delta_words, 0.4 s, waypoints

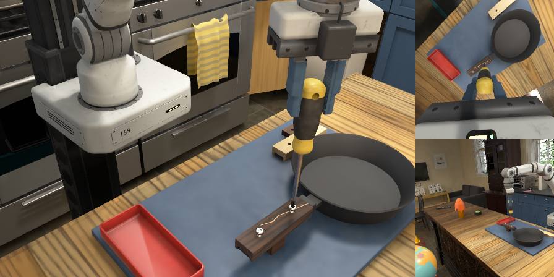R 126 260 440, 0 100 -1, 99 0 15, 31. Camera 508, 0 58 81, 100 0 0

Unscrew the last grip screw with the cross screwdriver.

R down 2 near 1 ccw 13 close 9
